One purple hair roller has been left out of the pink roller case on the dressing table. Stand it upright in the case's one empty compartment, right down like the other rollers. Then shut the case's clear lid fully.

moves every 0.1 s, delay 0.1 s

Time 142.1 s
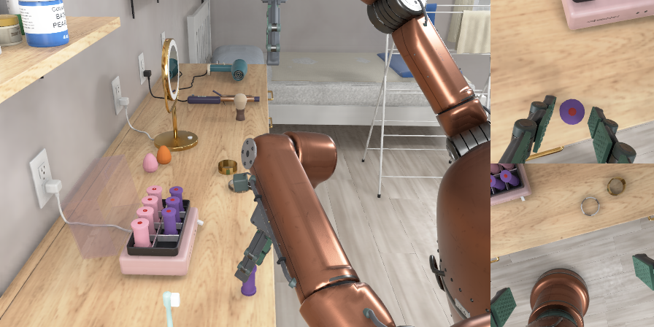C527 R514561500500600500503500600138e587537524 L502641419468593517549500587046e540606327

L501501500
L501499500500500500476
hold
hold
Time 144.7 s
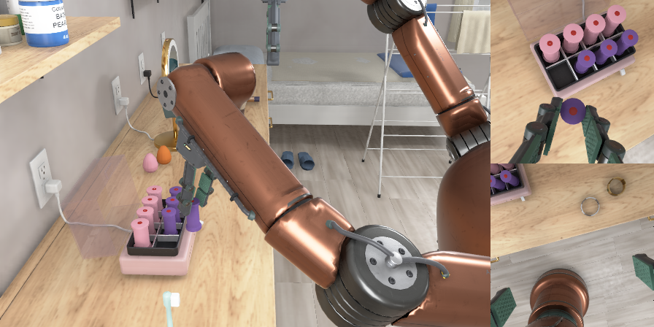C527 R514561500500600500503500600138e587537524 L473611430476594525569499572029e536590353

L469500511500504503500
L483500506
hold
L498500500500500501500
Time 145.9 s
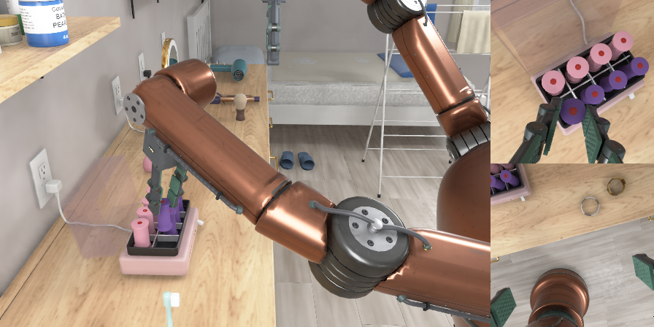C527 R514561500500600500503500600138e587537524 L460618435475593526574501568029e534592363

L501521500
L501516500
L501513500500500500511
L500509500
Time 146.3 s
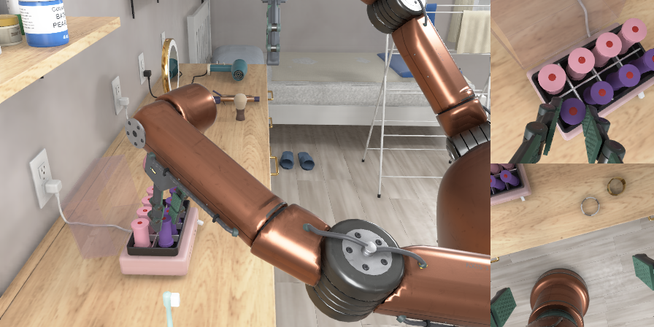C527 R514561500500600500503500600138e587537524 L460626435475593526574501568029e533597360

L500504500
hold
hold
hold
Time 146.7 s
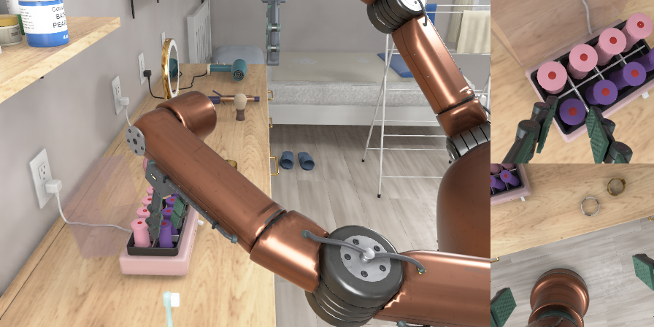C527 R514561500500600500503500600138e587537524 L460628435475593526574500568040e533597360

L501489500
L500477500501500500460
L498465502502496504500
L496462503504491507500
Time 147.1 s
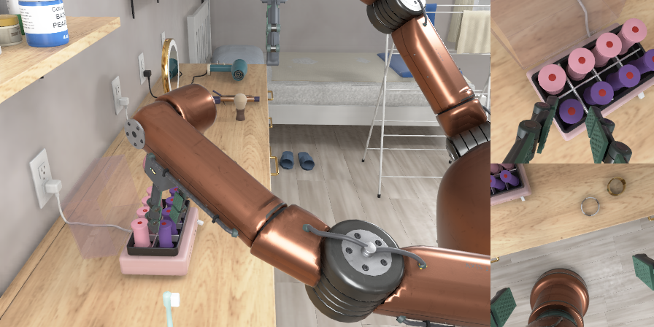C527 R514561500500600500503500600138e587537524 L459622435474593527573500568033e534594362

L492461505505487511500
L489463506507485512500
L486465508507485513500
L484469510507484513500
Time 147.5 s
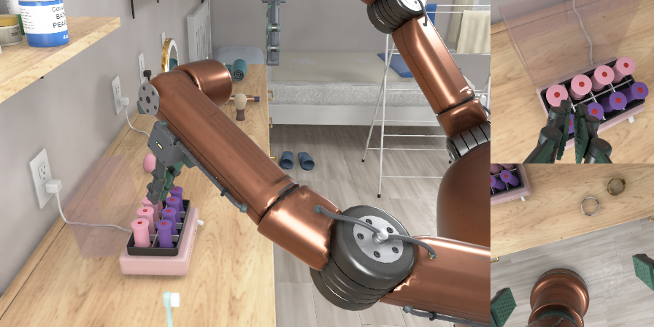C527 R514561500500600500503500600138e587537524 L456609437457586527560504580000e535588359

L480474512507484513500
L477478515507484514500
L474483516507484514500
L471487518507484514500
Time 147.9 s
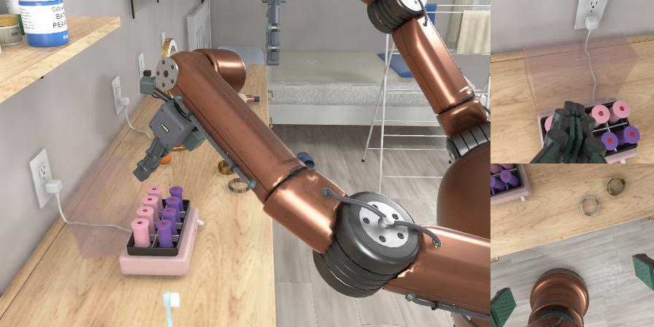C527 R514561500500600500503500600138e587537524 L448601442439576524542505591000e536585363

L468491520507484514500
L465496522507484514500
L464499521507485513500
L465503519506486512500
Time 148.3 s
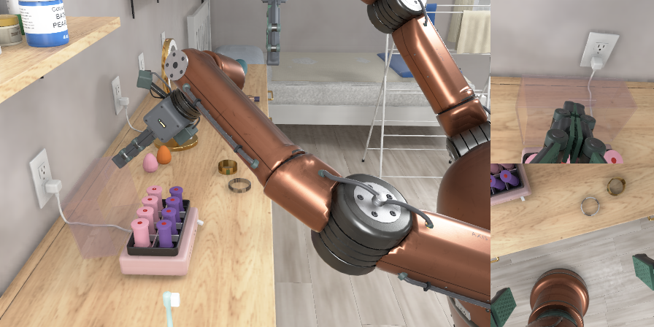C527 R514561500500600500503500600138e587537524 L437598448426565517525503597000e536584370

L468508515504490509500
L473513511502494506500
L477515506501497503500
L482515503
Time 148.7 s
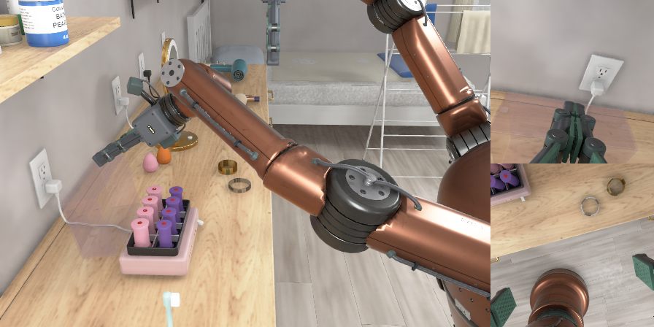C527 R514561500500600500503500600138e587537524 L425602454418557511513500599000e538586385

L489510501
hold
hold
hold
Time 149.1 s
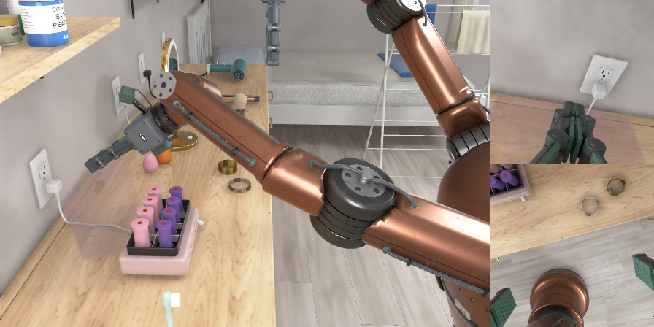C527 R514561500500600500503500600138e587537524 L422605454418556511513500599000e538587388

hold
L509499499500500499500
L519498499500500497500
L529496498499500496500
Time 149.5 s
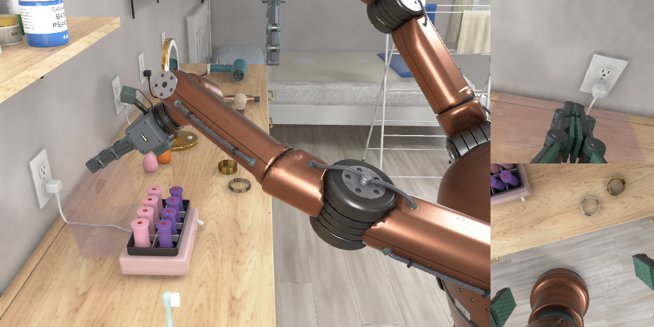C527 R514561501500600500503500600138e587537524 L424605454418556511513500599000e538587388

L535497498499500494500
L541499498499500492500
L544502498499500490500
L546506498498500489500e499499484
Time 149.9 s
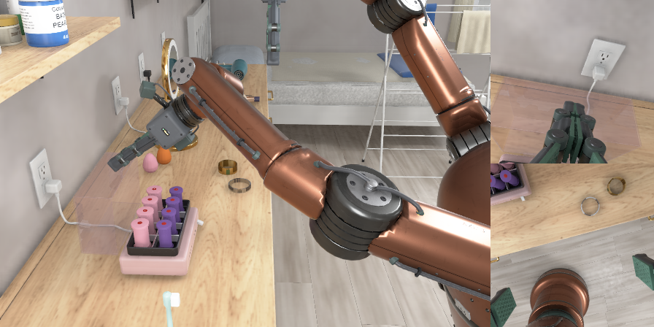C527 R514561500500600500503500600138e587537524 L436604454422562510513500599000e537585379

L546510499498500488500
L544516499498500488500
L542521499499500488500
L541525499498500487500
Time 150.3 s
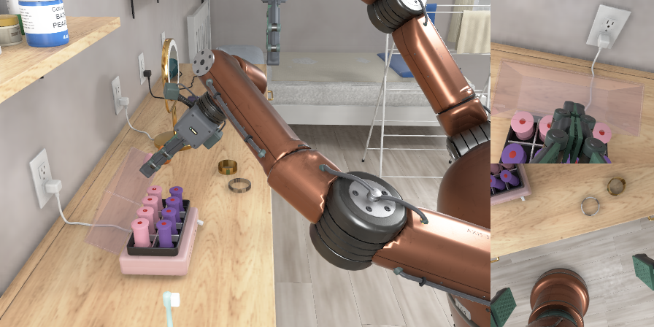C527 R514561500500600500503500600138e587537524 L452608453431572509513500599000e536585374

L540526499498500487500
L538529500498500487500
L534532499499500487500
L529537499499500488500
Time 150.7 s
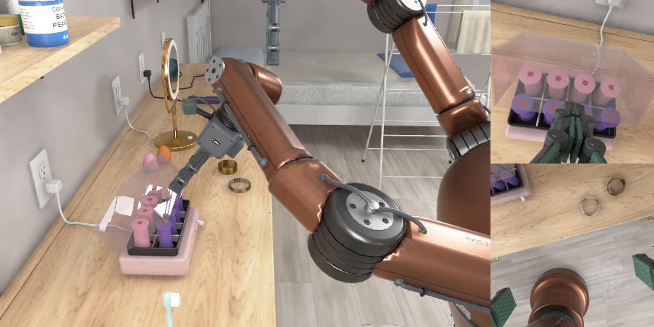C527 R514561500500600500503500600138e587537524 L467619453443582508513500599000e535589370

L524539499498500489500
L518537500498500490500
L513533500499500491500
L508528500499500493500
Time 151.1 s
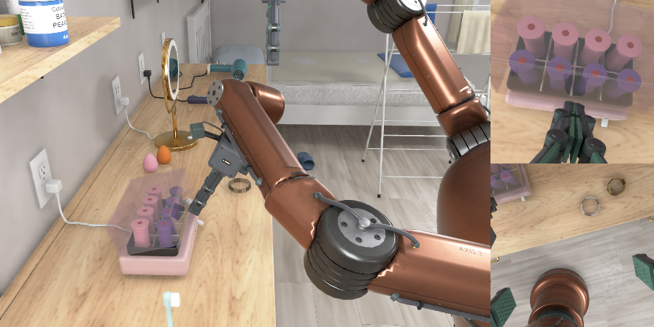C527 R514561500500600500503500600138e587537524 L474631453453588506513500599000e534594370

L505524500499500494500
L503519500499500496500
L502514500500500497500
L501508499
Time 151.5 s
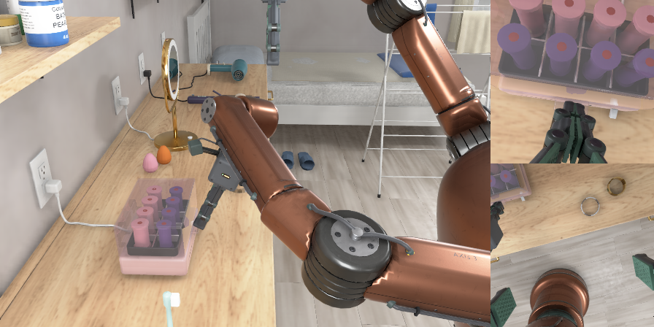C527 R514561500500600500503500600138e587537524 L476639453459591505513500599000e533598370

hold
hold
hold
R500500500 L504493499
L510483498500500500540
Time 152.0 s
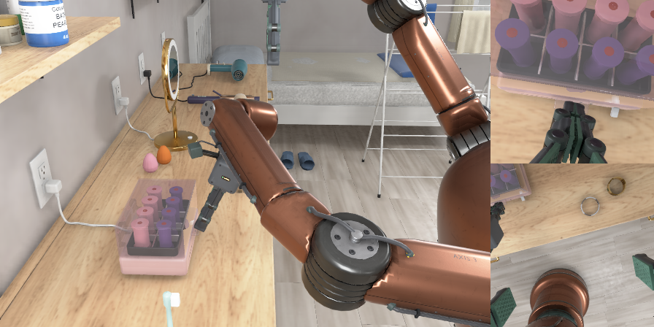C527 R514561500500600500503500600138e587537524 L476640453459591505513500599000e533599370

L520467498500500500540
L529456497500500500540
L534452497500500500540
L534455496500500500540
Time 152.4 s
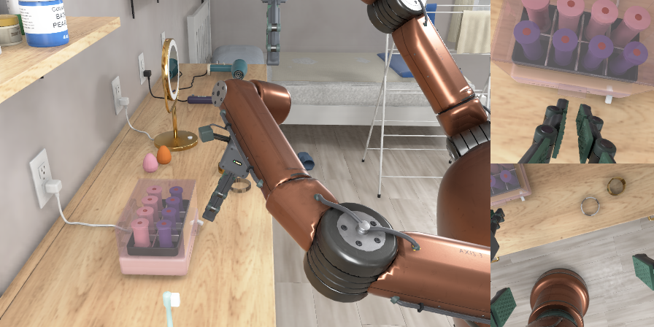C527 R514561500500600500503500600138e587537524 L483629452459591506513500599019e534594369

L528464497499500500540
L521473498499500499538
L512485499e504486501
Le502493500
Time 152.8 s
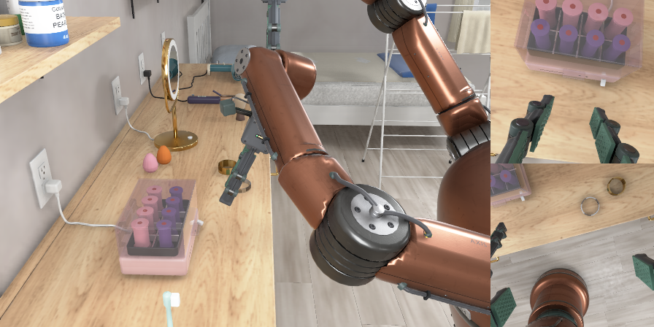C527 R514561501500600500503500600138e587537524 L492617451459591505514500599055e536586368

L501498499
hold
hold
hold
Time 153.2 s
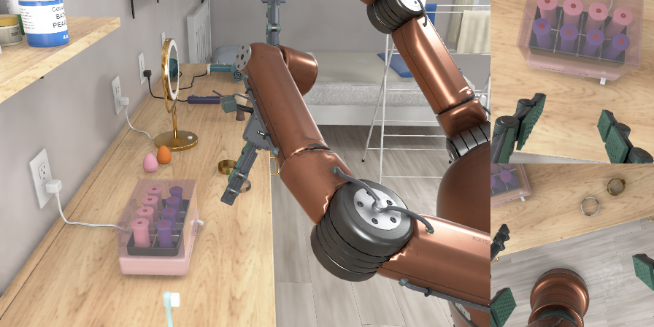C527 R514561501500600500503500600138e587537524 L493616451460591505513500599070e536585368

hold
hold
hold
hold
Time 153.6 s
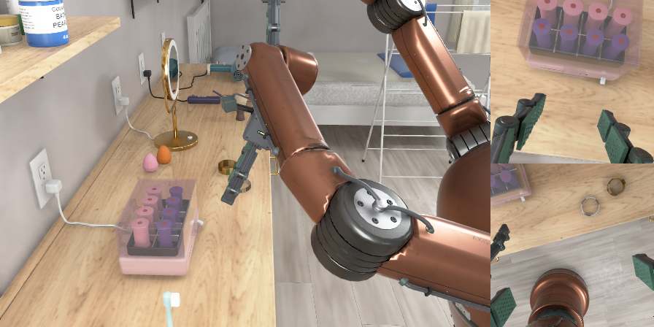C527 R514561500500600500503500600138e587537524 L493616451460591505513500599070e536585368

hold
hold
hold
hold
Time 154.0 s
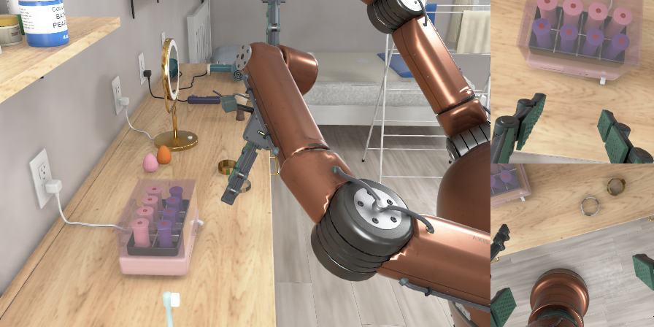C527 R514561500500600500503500600138e587537524 L493616451460591505513500599070e536585368

done
